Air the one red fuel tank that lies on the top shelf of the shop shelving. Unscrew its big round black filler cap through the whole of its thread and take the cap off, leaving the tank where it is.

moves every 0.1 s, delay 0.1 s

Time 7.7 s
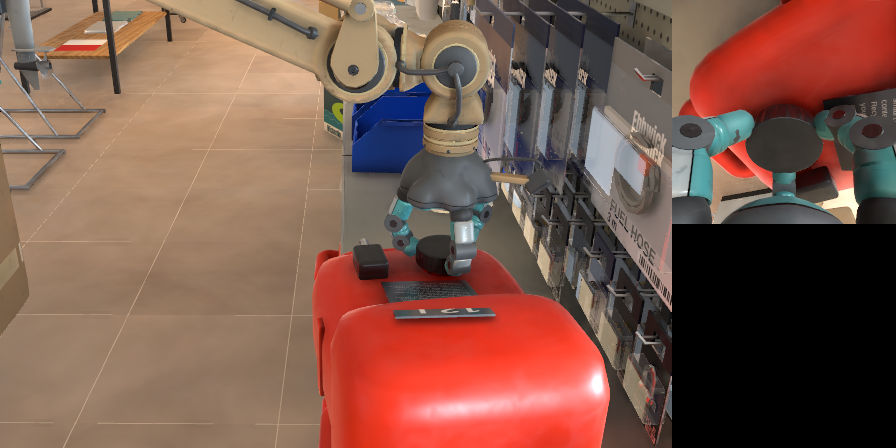C525 R530600447501600500428501431055t500462618i533519618m466519618e428514460

R500504499499478500500
hold
hold
R500504499500495501500
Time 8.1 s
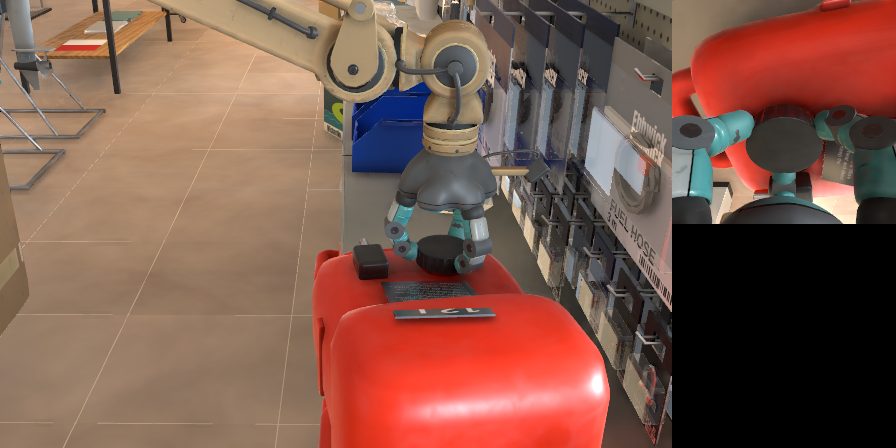C525 R530600447501600500450500414055t500462618i533519618m466519618e428514460

R500503499500477501500
R500503499500458500500
R500503499500449500500
R500502499500447500500
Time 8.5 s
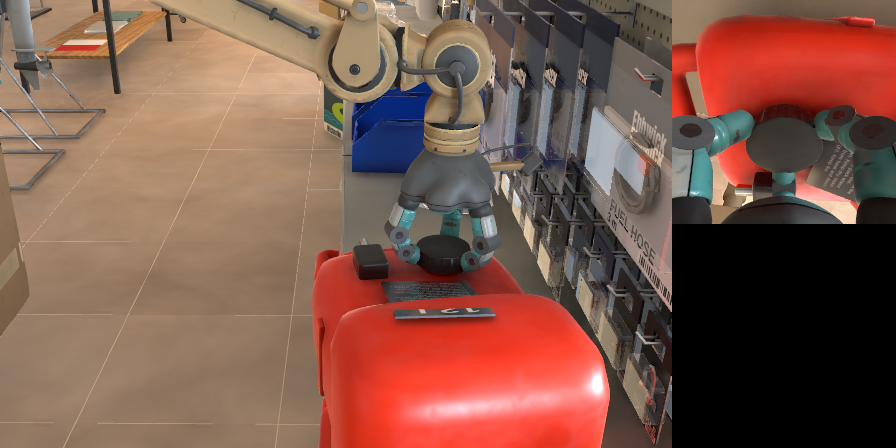C525 R530600447500600500480500402055t500462618i533519618m466519618e428514460

R500502499500447500500
R500501499500447500500
R501501499499447500500
R501501499499447500500
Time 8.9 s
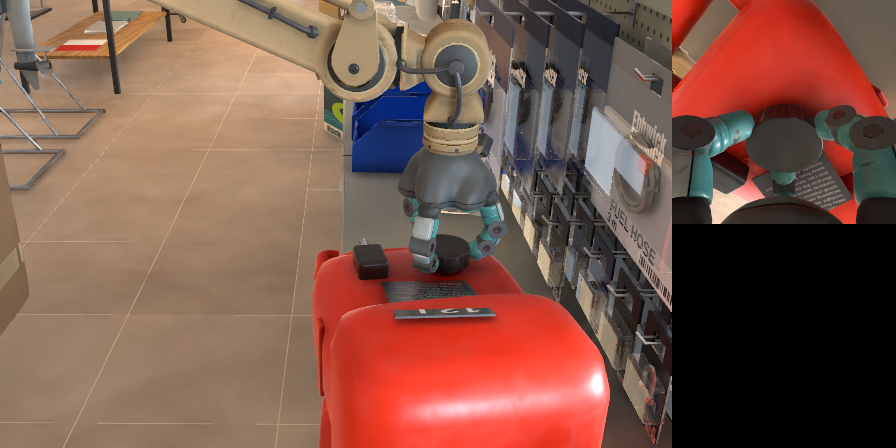C525 R530600448500600500556500417055t500462618i533519618m466519618e428514460

R501501499500447500500
R501500499500447500500
R501500499500447500500
R500500499500447500500
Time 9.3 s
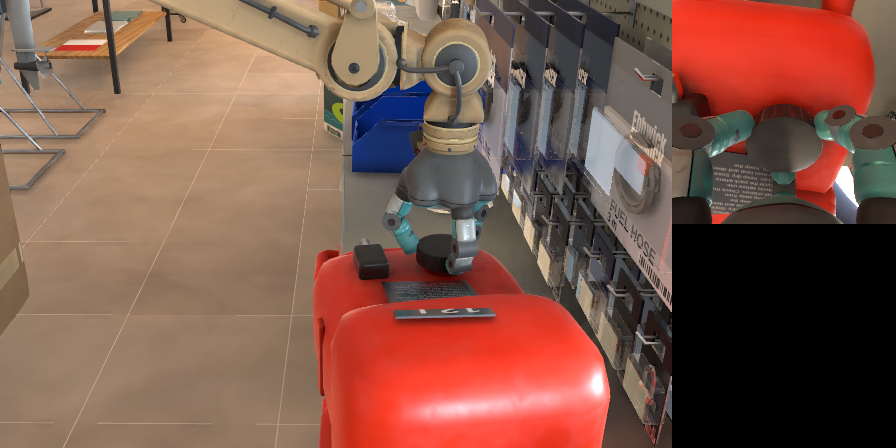C525 R530600447500600500598500482055t500462618i533519618m466519618e428514460

R500499499500447500500
R501499499500448500500
R501499499500448500500
R500498500500448499500
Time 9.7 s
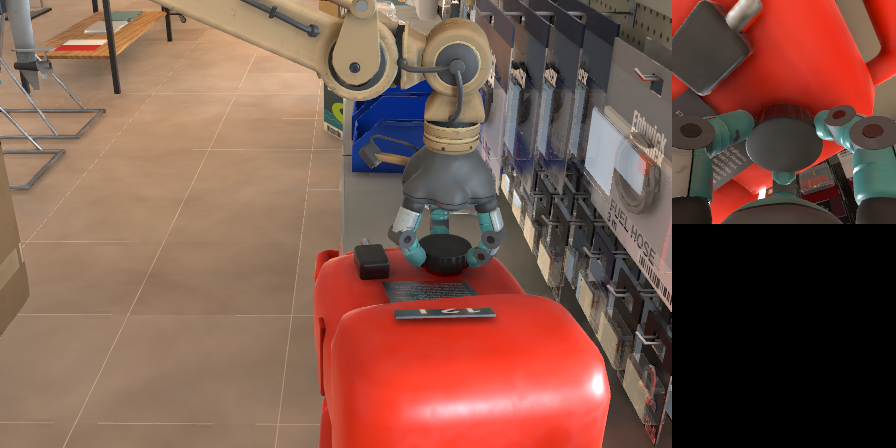C525 R530600447500600500587500549055t500462618i533519618m466519618e428514460

R500498500500447499500
R500498500500447500500
R500498500500448500500
R499498500500448500500
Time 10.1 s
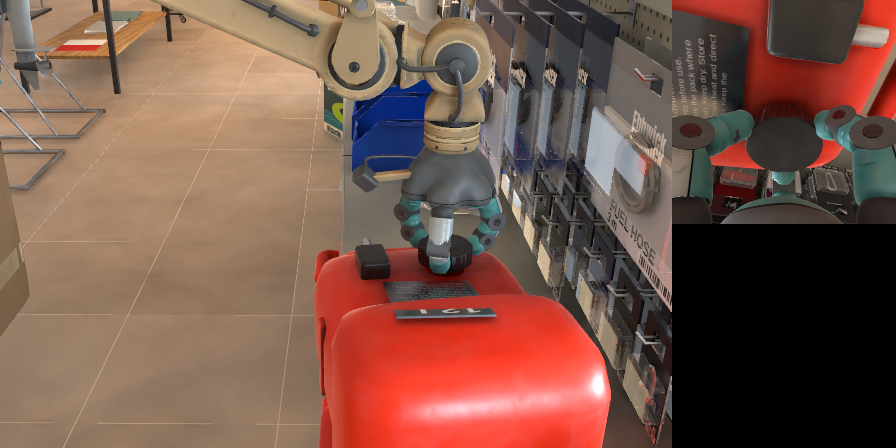C525 R530600447500600500526500597055t500462618i533519618m466519619e428514460

R499498500500448500500
R499498501500448500500
R499498501500448500500
R499498500500451500500
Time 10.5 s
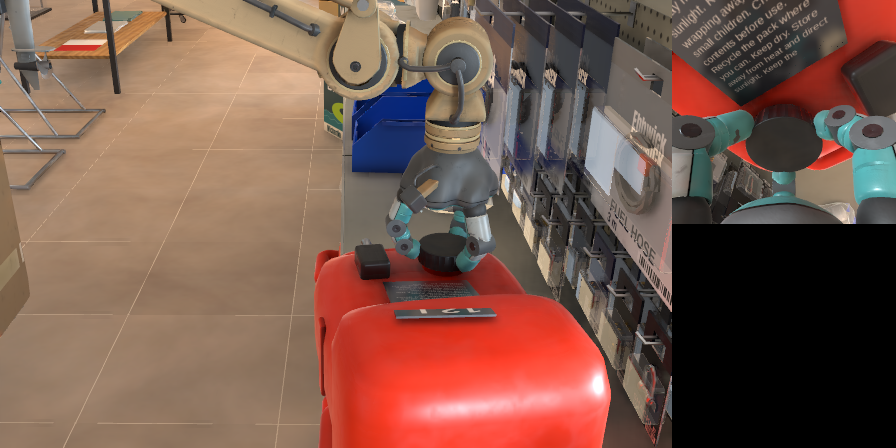C525 R531599447500600500441500581055t500462618i533519618m466519618e428514460

R499496500500469500500
R499492500
R499487500
R500485500
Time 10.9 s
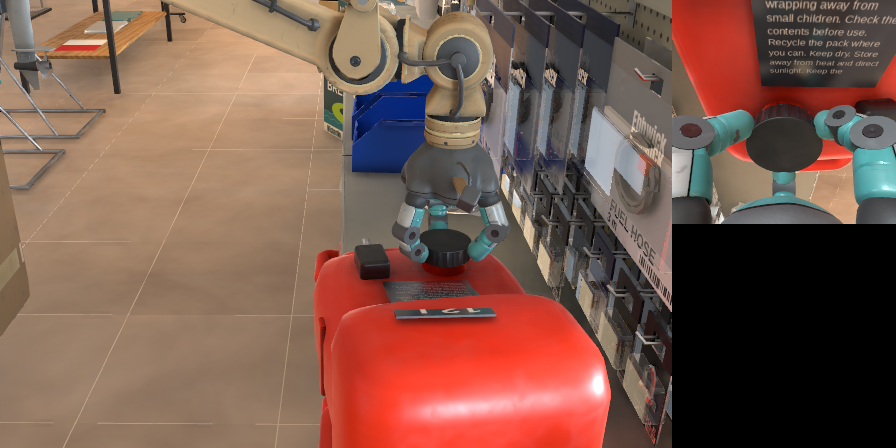C525 R530598447500600500411500545055t500462618i533519618m466519618e428513460

R500491500500500500500
hold
R500499500
hold
R499498501
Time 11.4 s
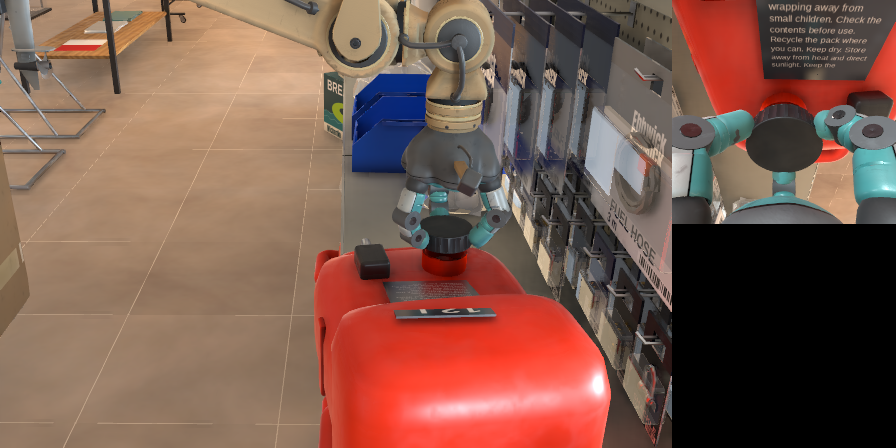C525 R531594447500600500411500545055t500462618i533519618m466519618e427511460

R498493507
R498488515
R496488530
R494490545
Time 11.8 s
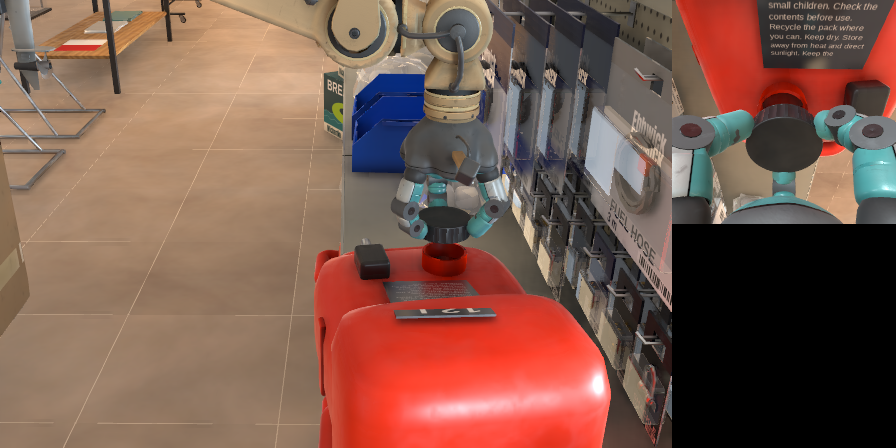C525 R530591450500600500411500545055t500462618i533519618m466519618e426509462

R494494552
R494498553
R494501552
R493502552
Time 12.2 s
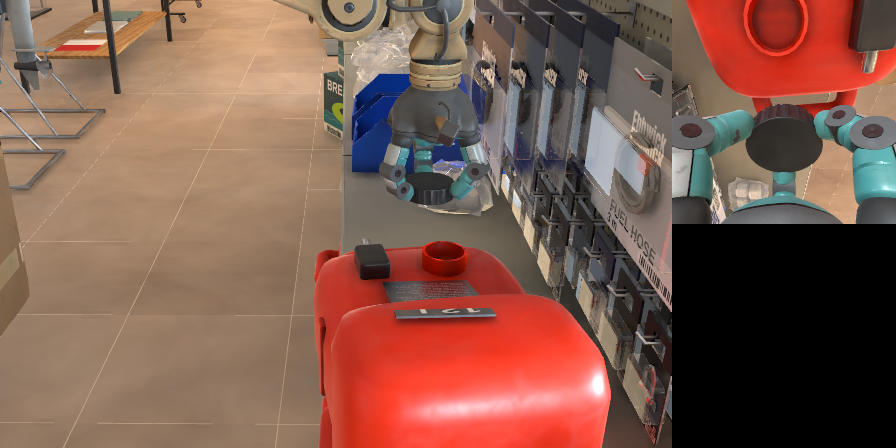C525 R528589472500600500411500545055t500462618i533519618m466519618e424503471

R493505553
R494509552
R494514550t500518491i476487485m525484483
R494519548i476487485m525484483
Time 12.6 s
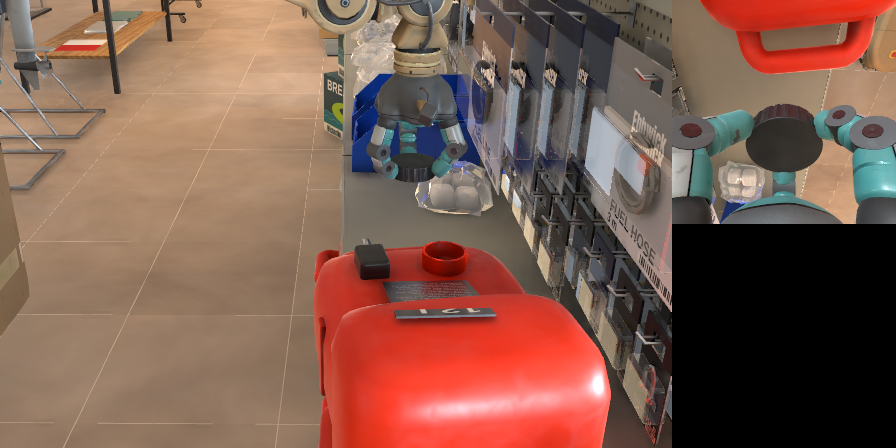C525 R525590492500600500411500545055t500462618i533519618m466519618e424502482

R495526544i476487485m525484483
R495533539i476487485m525484483
R496540532i476487485m525484483
R497544524i476487485m525484483
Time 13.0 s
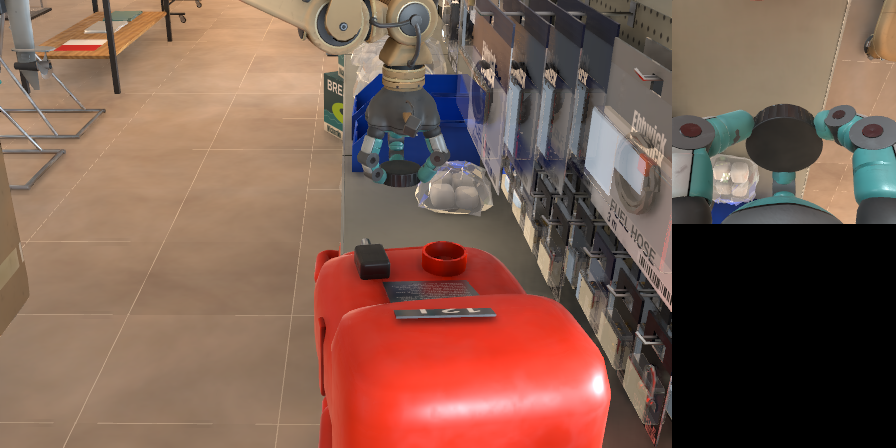C525 R522603514500600500411500545056t500462618i533519618m466519618e425510491

R498546515i476487485m525484483
R499545508i476487485m525484483
R500534503i476487485m525484483
R500521501i476487485m525484483
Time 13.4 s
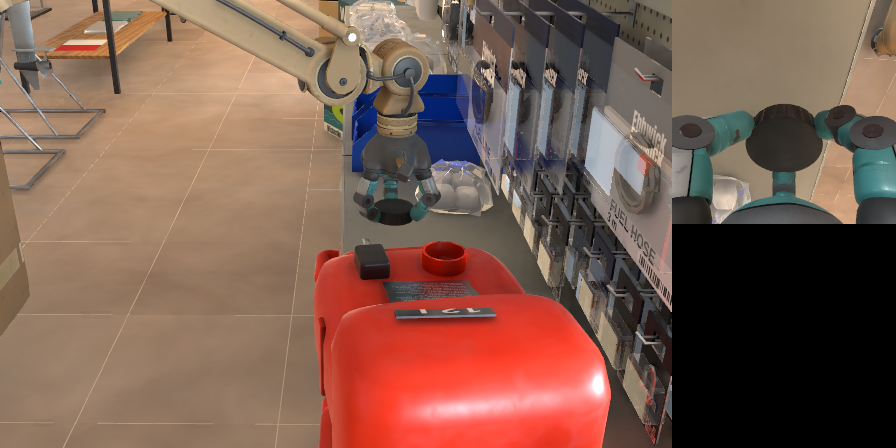C525 R521623522500600500411500545055t500462618i533519618m466519618e428524496

R499509500i476487485m525484483
Ri476487485m525484483
Ri476487485m525484483
Ri476487485m525484483
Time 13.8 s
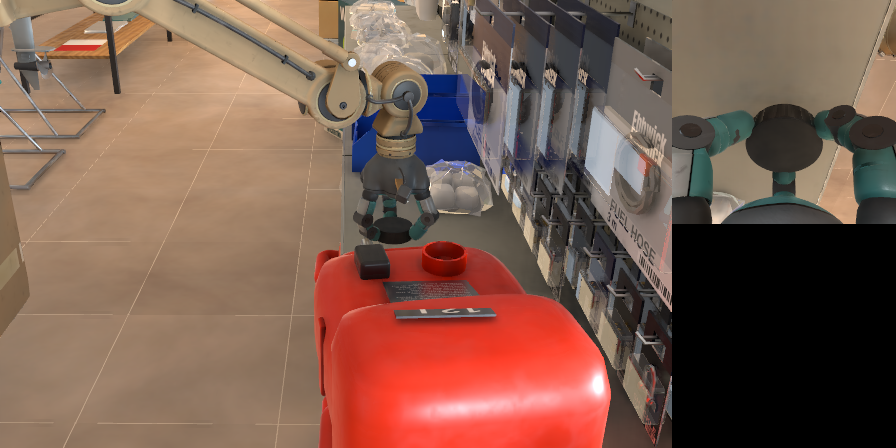C525 R521629522500600500411500545055t500462618i533519618m466519618e429529496

Ri476487485m525484483
Ri476487485m525484483
R500502500i476487485m525484483
R500509500i476487485m525484483e500509499
R500517500i476487485m525484483e501516500
R500517500i476487485m525484483e501516499
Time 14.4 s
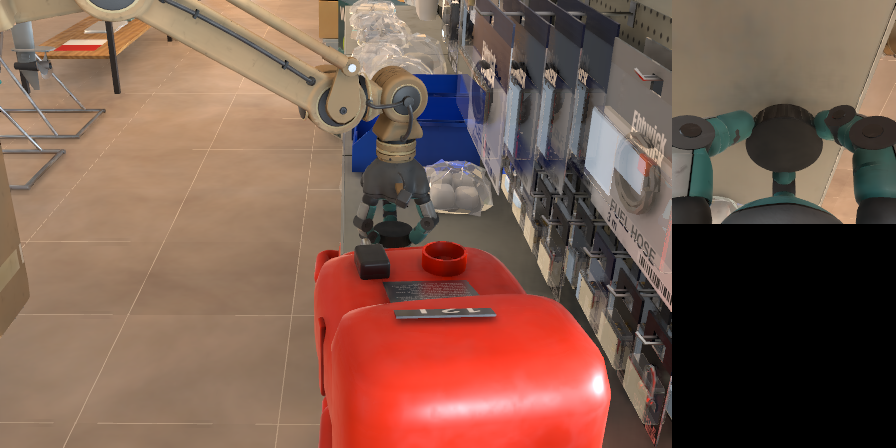C525 R521631522500600500411500545055t500462618i533519618m466519618e429531496

R499509499i476487485m525484483e500509500
R499509499i476487485m525484483e499510500
R499512500i476487485m525484483e499514500
R500507500i476487485m525484483e498509500
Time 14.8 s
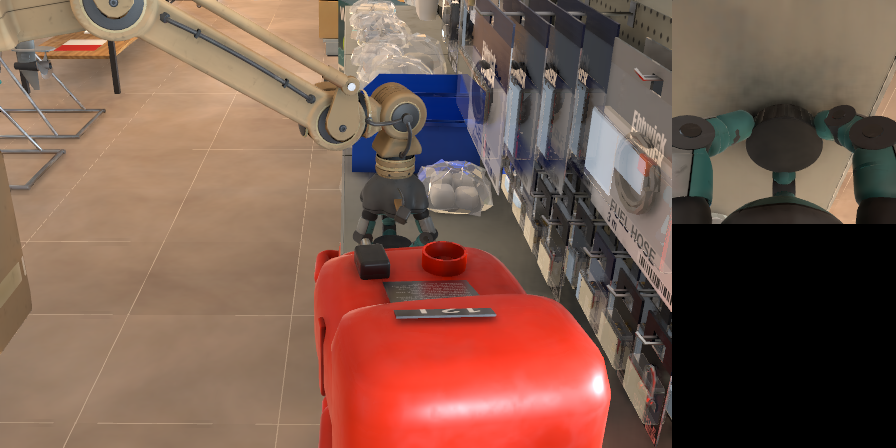C525 R521637522500600500411500545055t500462618i533519618m466519618e429537496

R500501500i476487485m525484483
Ri476487485m525484483
Ri476487485m525484483
Ri476487485m525484483
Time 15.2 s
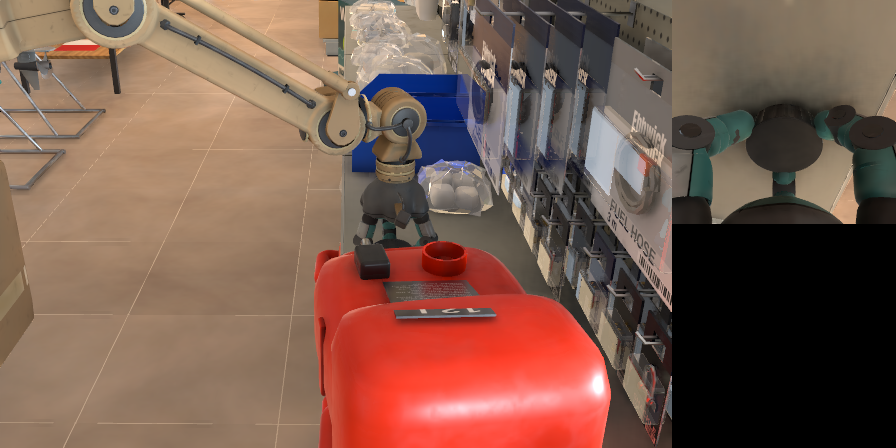C525 R521638522500600500411500545055t500462618i533519618m466519618e429539496

Rt500515494i480489489m521486488
Rt500506498i491496497m509494497
R500500500t500499500i499500500m501500500
R500501500i500500499m500500499
Ri500500499m500500499
Rt500500499
Rt500498500i501501500m499501500
Rt500493501i506504501m495503501
R499499500t500487501i511507501m490506501
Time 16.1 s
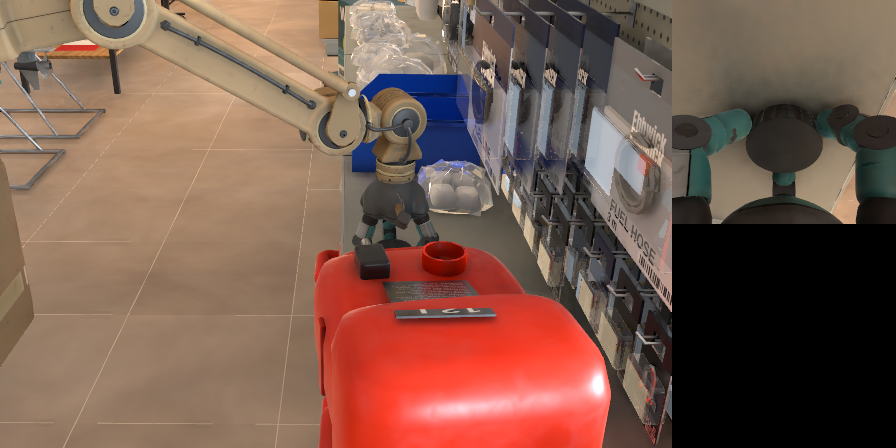C525 R521639522500600500411500545061t500460618i535520618m464521618e429539496

R499492500t500486501i513507501m488507501
R499483500500500499500t500487500i512507500m489507500
R497471499501500498500t500489500i511506500m490506500
R495461498501500495500t500489500i510506500m490506500
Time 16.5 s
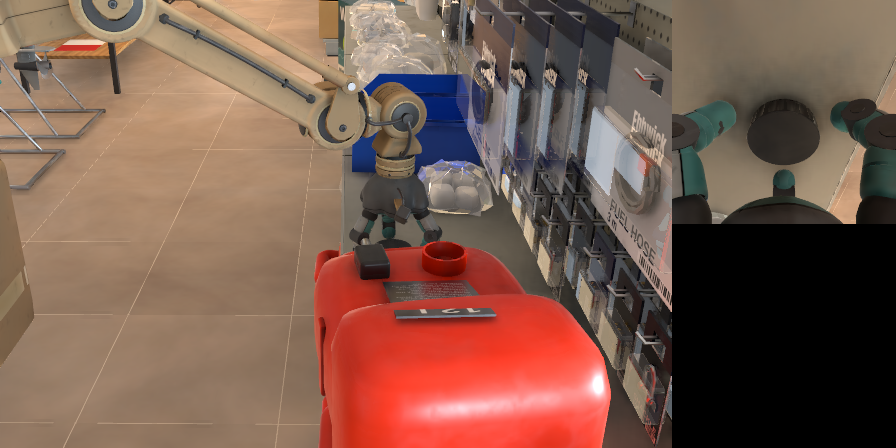C525 R521635522500600500411500545087t500445619i546527619m453527620e428536496

R491458497502500491500t500489500i510506500m489506500
R487459497504500487500t500488500i511506500m489506500
R484463496504500485500t500488500i511506500m489506500
R481467494504500485500t500488500i511506500m490506500
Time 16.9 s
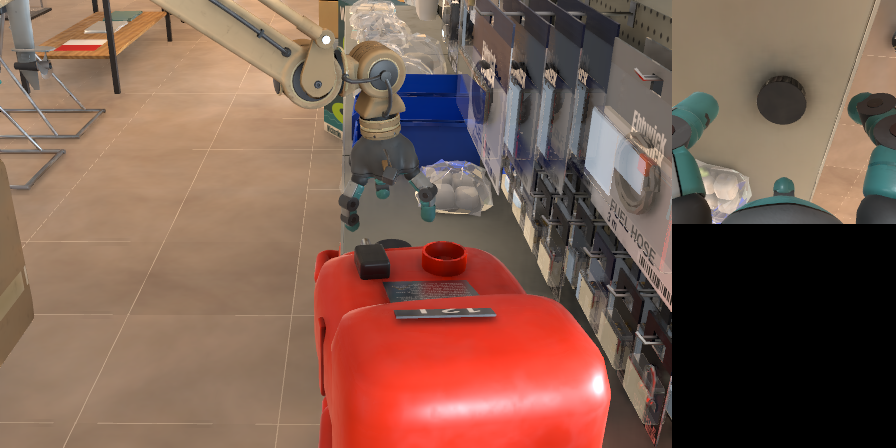C525 R518618521513599504412510546115t500432620i558534620m441534620e422514494

R477469493504500485500t500494501m492504500
R472471492504500485500t500496500i504502500
R467473491504500487500
R465476491503500490500
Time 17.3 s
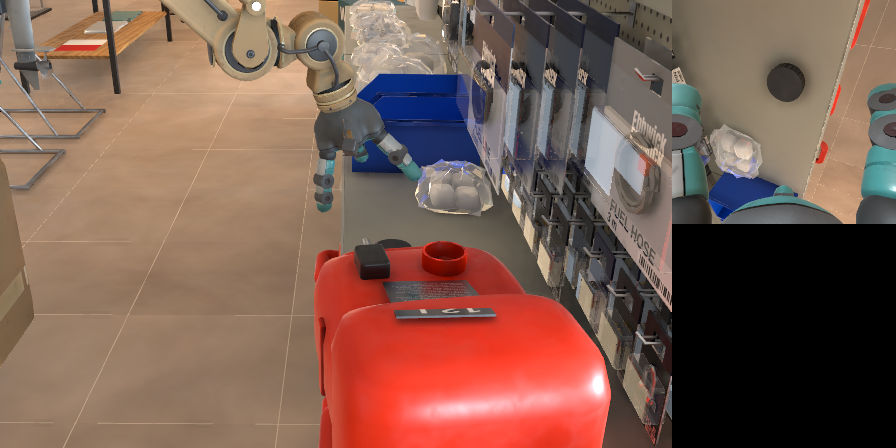C525 R510606518533594509415525547133t500421620i569540619m430540620e409493490

R470484492502500493500
R479491494501500496500
R490496497
hold
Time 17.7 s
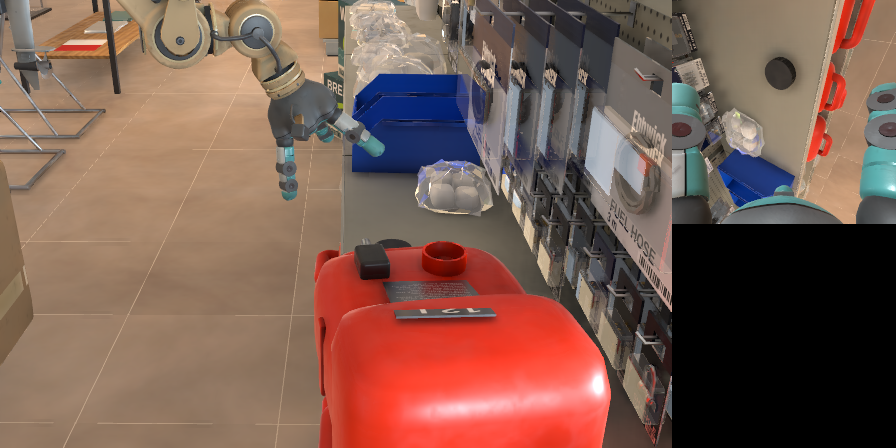C525 R495597515546588513420536548133t500419620i570540620m430540620e398482487

R500500500
hold
hold
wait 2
R501500500
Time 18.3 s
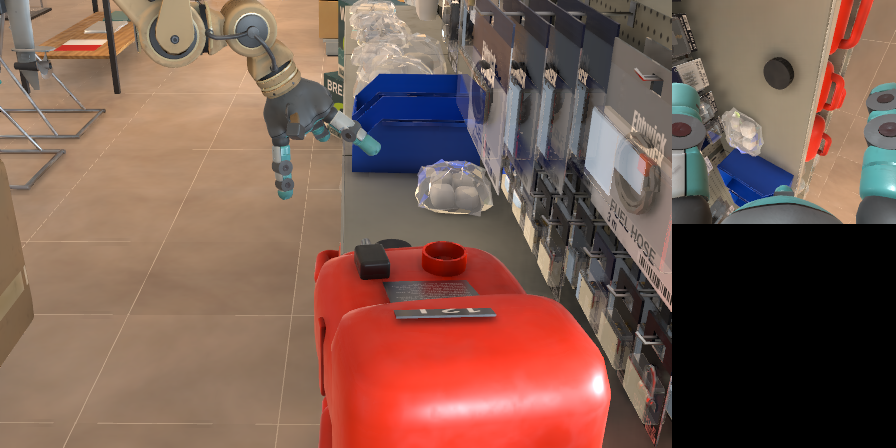C525 R495596514546588513420535548133t500419620i570540620m430540620e397481487

hold
hold
hold
hold
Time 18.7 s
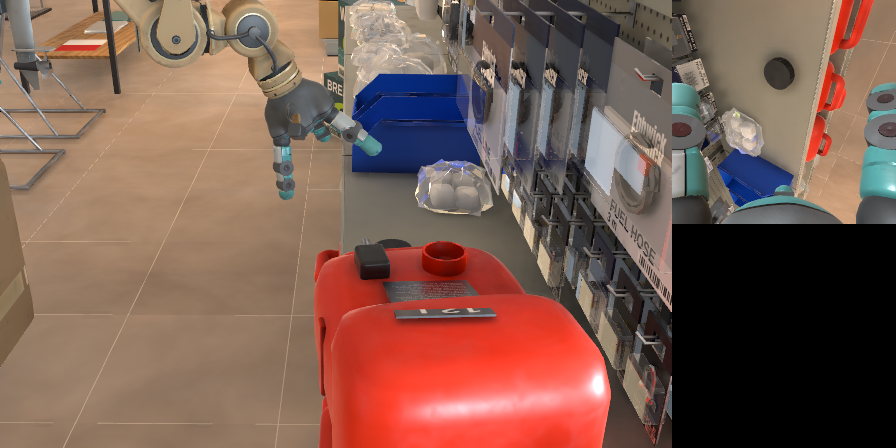C525 R495597514546588513420535548133t500420620i570540620m430540620e397481487

hold
hold
hold
hold
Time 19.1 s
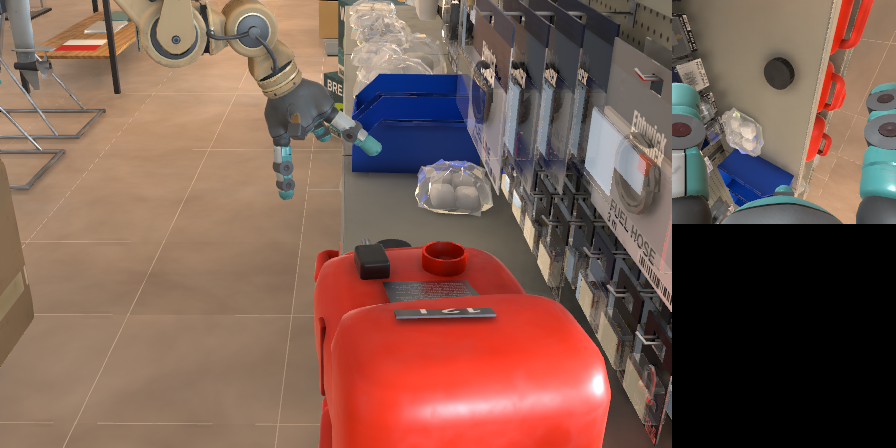C525 R495597514546588513420535548133t500420620i570540620m430540620e397481487

hold
hold
hold
hold
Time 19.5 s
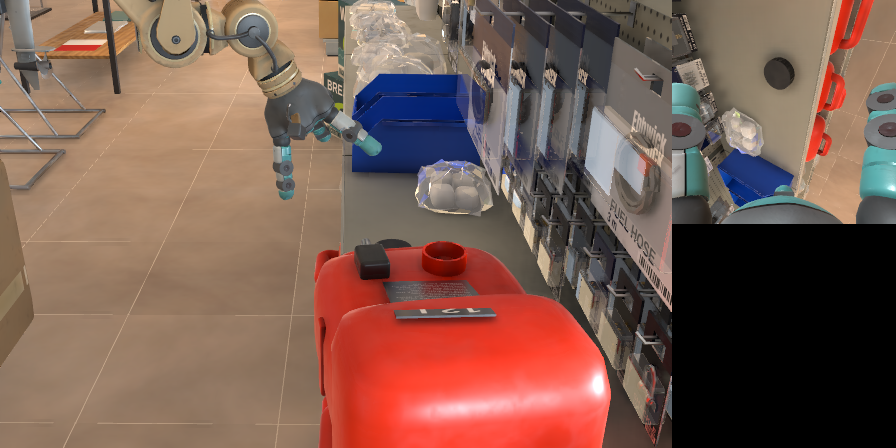C525 R495597514546588513420535548133t500420620i570540620m430540620e397481487

done
